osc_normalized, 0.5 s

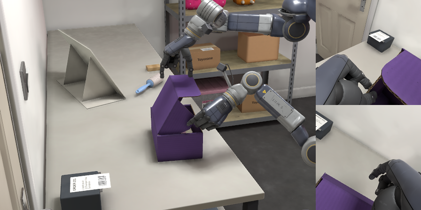R 586 7 278, 2 5 -100, 100 -4 2, 55, tips 15 -1 125, 15 94 125, 6 43 74, -10 40 66, -22 39 60. L 554 106 140, 67 -38 -63, -50 -87 -1, 0, tips 16 -38 124, 16 -52 126, 6 -45 62, -10 -43 56, -22 -42 51. Base. Camera 818 1370 792, -11 -90 -41, -99 13 -3

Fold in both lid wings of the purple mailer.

[0.051, 0.190, 0.003, -0.062, 0.031, 0.070, -0.14, 0.000, 0.000, 0.000, 0.000, 0.000, 0.000, 0.000, 0.000, 0.000, 0.000, 0.000, 0.000, 0.000, 0.000, 0.000, -0.001, 0.000, 0.001, 0.000, 0.000, 0.000, 1.00, 0.000, 0.000, 0.000, 0.000, 0.000, 0.000, 0.000, 0.000, 0.000, 0.000, 0.000, 0.000, 0.000, 0.000, 0.000, 0.000, 0.000, 0.000]
